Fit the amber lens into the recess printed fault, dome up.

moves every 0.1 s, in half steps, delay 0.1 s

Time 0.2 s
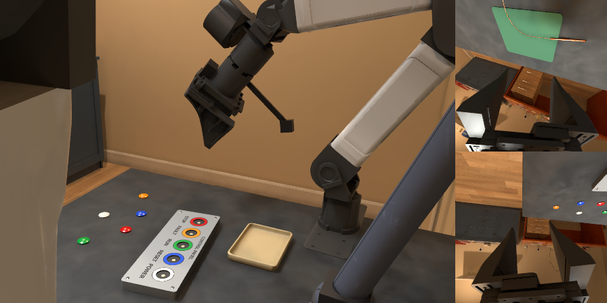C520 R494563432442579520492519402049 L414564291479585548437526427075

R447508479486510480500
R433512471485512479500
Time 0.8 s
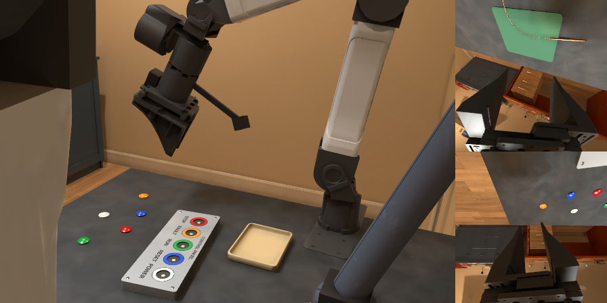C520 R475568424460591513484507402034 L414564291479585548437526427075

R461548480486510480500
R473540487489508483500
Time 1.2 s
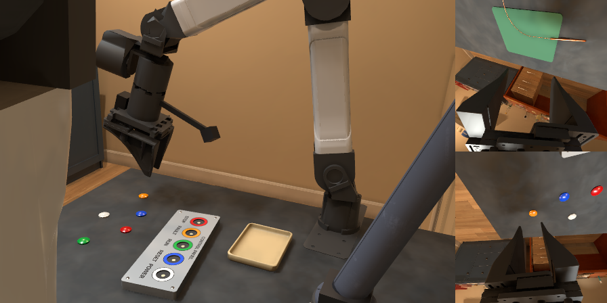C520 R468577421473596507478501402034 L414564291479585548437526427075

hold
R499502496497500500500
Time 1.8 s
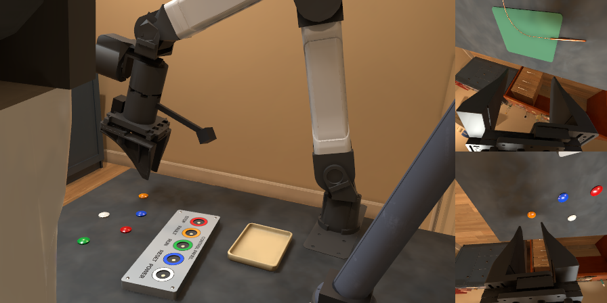C520 R467577420474596506477500403034 L414564291479585548437526427075

R474536505497500500500
R477544503
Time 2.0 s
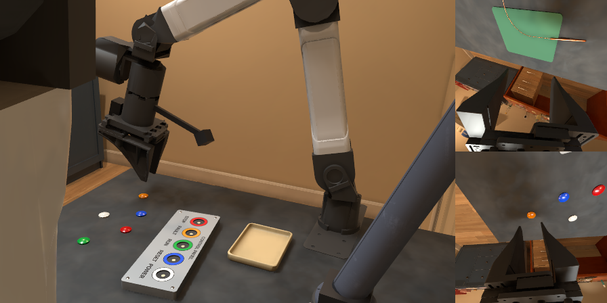C520 R466579421475597506477500403034 L414564291479585548437526427075

R484542501
R493538501499500501500
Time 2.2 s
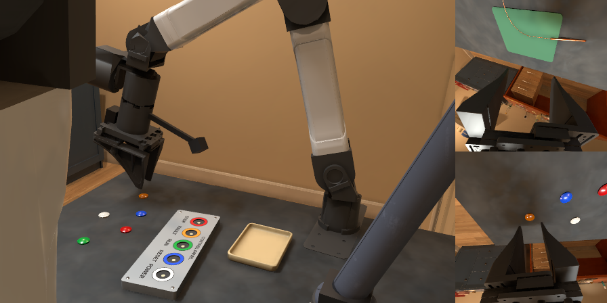C520 R463583421475597505477500403034 L414564291479585548437526427075

R500532503
R500524500497500500500
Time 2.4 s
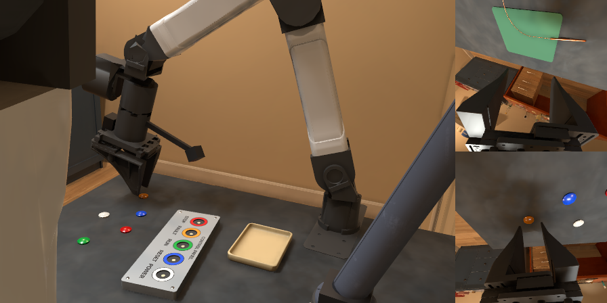C520 R462587422474596506477499403034 L414564291479585548437526427075

R500516500
R503510500
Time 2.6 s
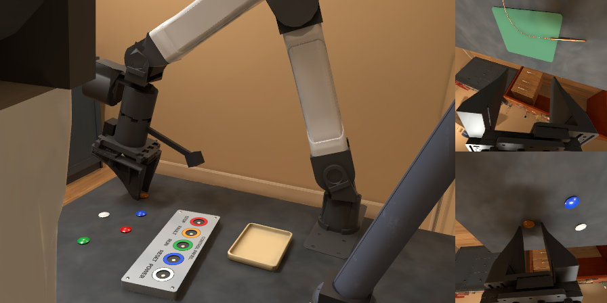C520 R462589422474596505477499403033 L414564291479585548437526427075

R503510500499500499500
hold
R503512500499500499481
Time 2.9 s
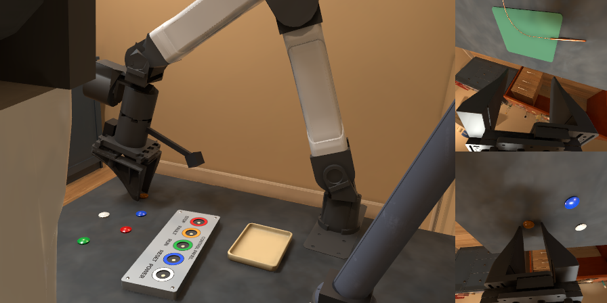C520 R462589422473596505477498403034 L414564291479585548437526427075

hold
hold
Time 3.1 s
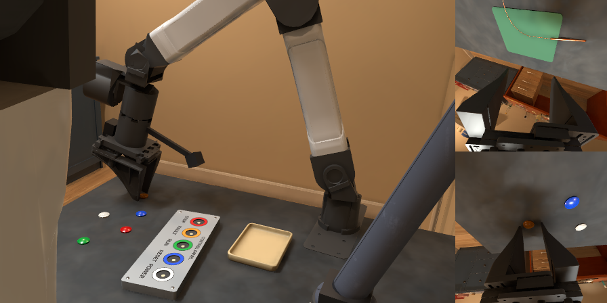C520 R462589421473596504477498403029 L414564291479585548437526427075

hold
hold
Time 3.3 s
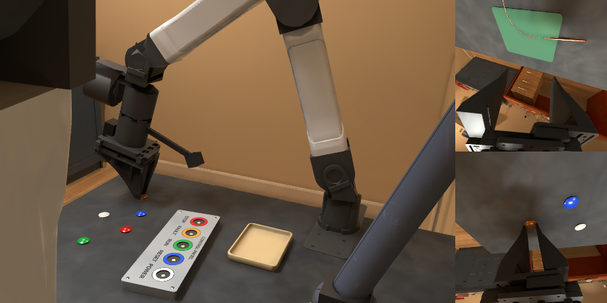C520 R462589421473596504477498403017 L414564291479585548437526427075

hold
R504494499
R509476492500498497500
R520454475499490504500
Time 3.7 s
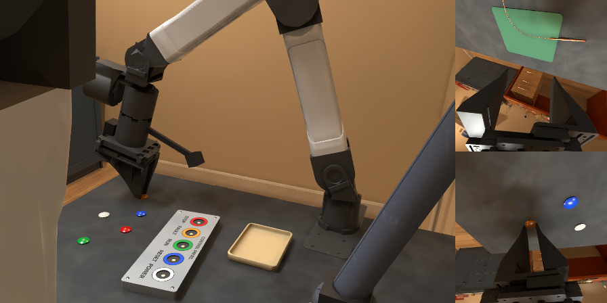C520 R463588421474597504477498403017 L414564291479585548437526427075

R529440455500480514500
R539442437501476518500
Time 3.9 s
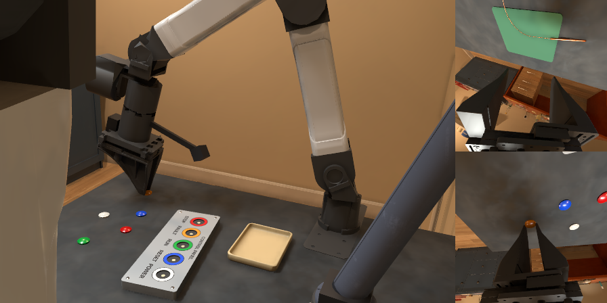C520 R465584418473596502481497402017 L414564291479585548437526427075

R551458426500474517500
R561478419498474516500
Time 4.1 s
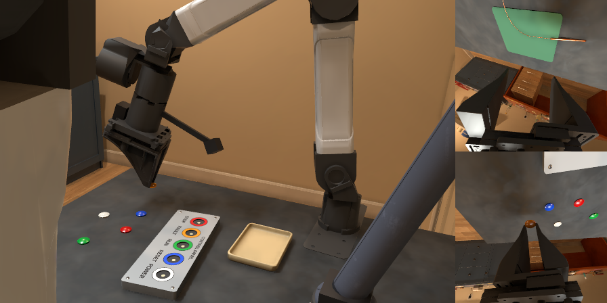C520 R469578412466594500490497401017 L414564291479585548437526427075

R563492416500474514500
R561502416500474514500
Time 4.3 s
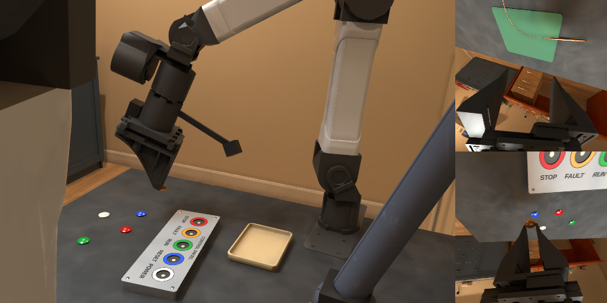C520 R475576403461592497499496400017 L414564291479585548437526427075

R558506419500474517500
R549514433500474517500
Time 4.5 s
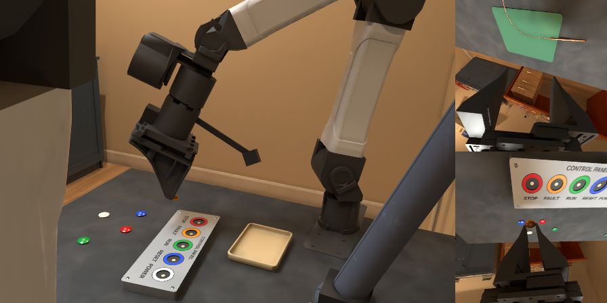C520 R481576395457590493509496400017 L414564291479585548437526427075

R538520447501476516500
R522524465501480513500
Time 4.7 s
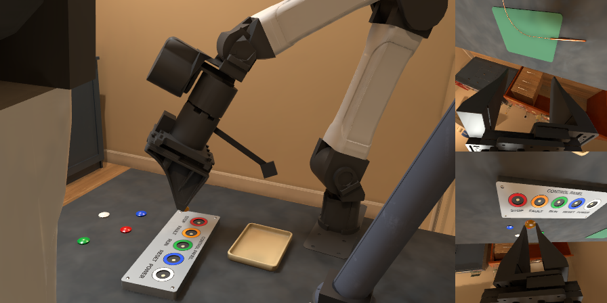C520 R485578388453587488518496402017 L414564291479585548437526427075

R513522479500484511500
R506514492501490507500
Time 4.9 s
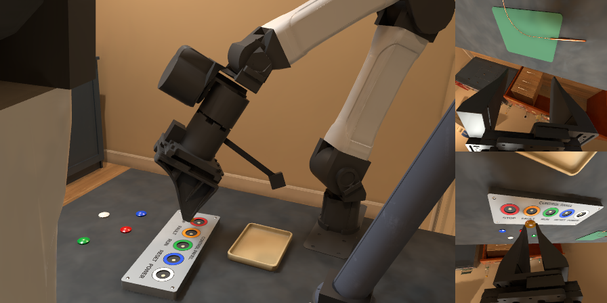C520 R487580385450585485524497403017 L414564291479585548437526427075

R503506497
hold
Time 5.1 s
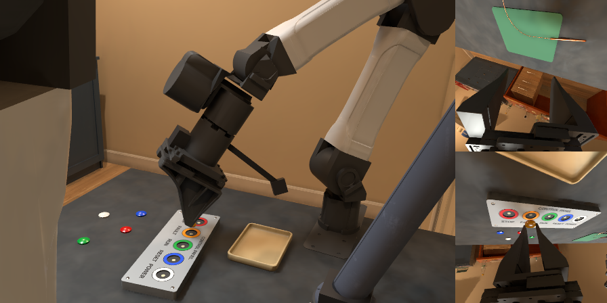C520 R487581385449585484527498404017 L414564291479585548437526427075

hold
R500508497
R499516496
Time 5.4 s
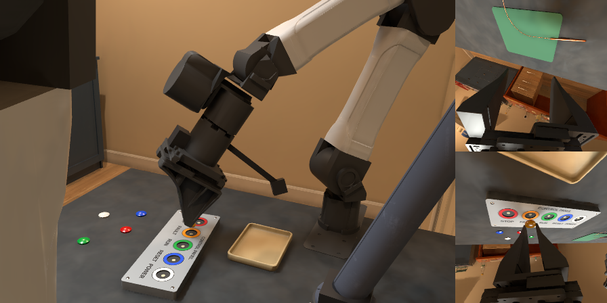C520 R487581385449584484527498404017 L414564291479585548437526427075

R500518497501500501500
R500516497
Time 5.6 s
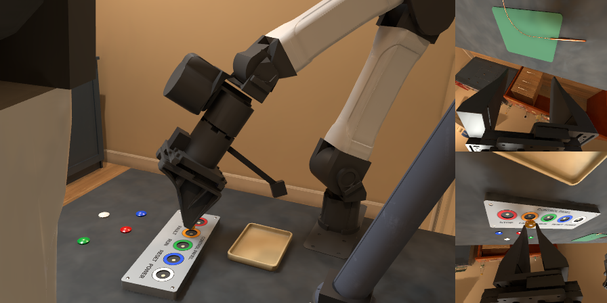C520 R487582384449584484527498404017 L414564291479585548437526427075

R501514499
hold
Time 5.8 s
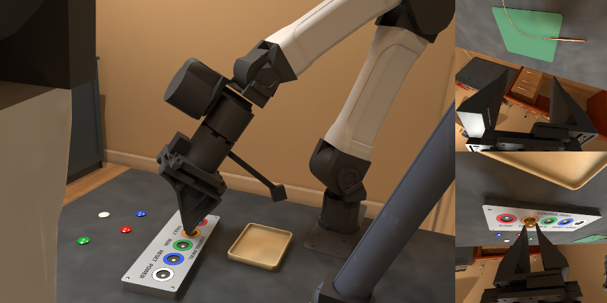C520 R487584384448584484527499404017 L414564291479585548437526427075

R504506501
R508506503
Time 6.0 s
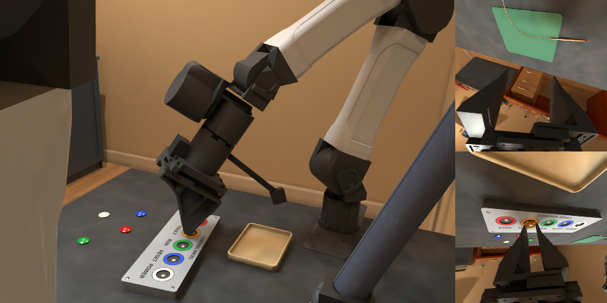C520 R487585384448584484527499404017 L414564291479585548437526427075

R513506502
R516506502
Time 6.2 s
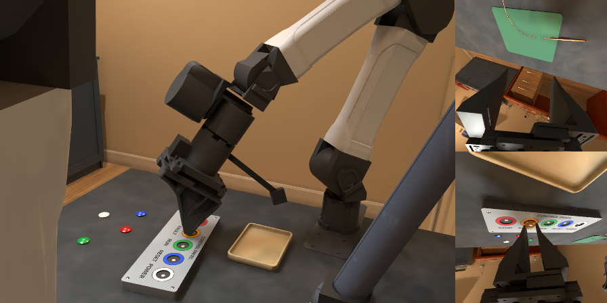C520 R487585384448584484527499404017 L414564291479585548437526427075

R513504504
hold
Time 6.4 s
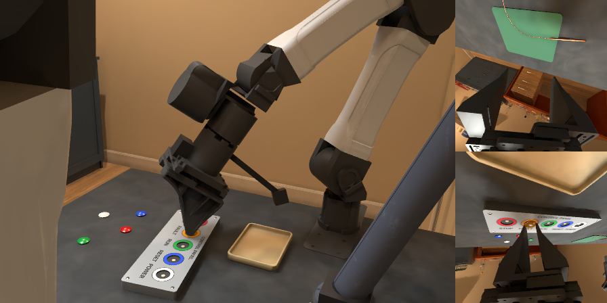C520 R488585384447583484527499404017 L414564291479585548437526427075

R511506500503500497500
hold
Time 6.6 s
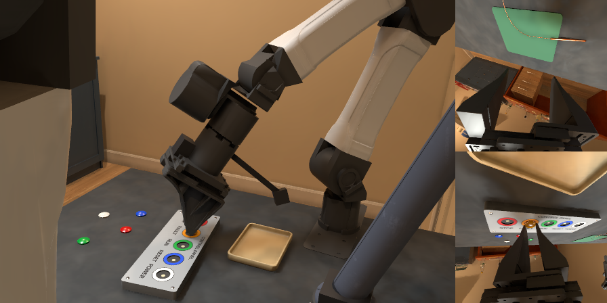C520 R488584384447583484527499404017 L414564291479585548437526427075

hold
R510506502501500496509
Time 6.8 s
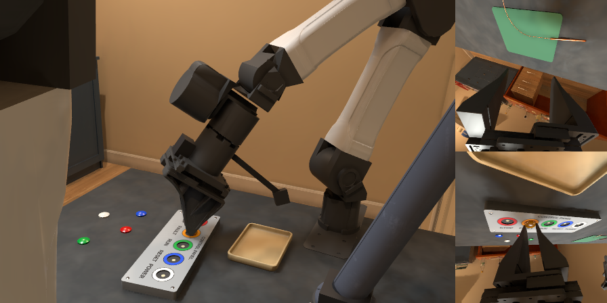C520 R488584384446583485527500404017 L414564291479585548437526427075

hold
hold
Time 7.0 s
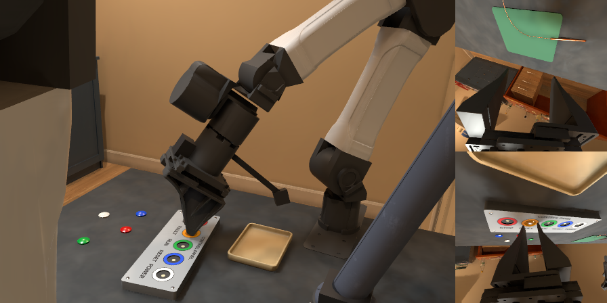C520 R488584384447583485527500404026 L414564291479585548437526427075

R507496502
R508484503500500497519
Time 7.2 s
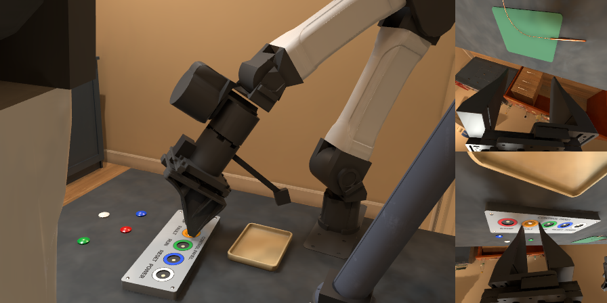C520 R489585384447584485527500404026 L414564291479585548437526427075

R507466502500500497500
R507450499500500497500
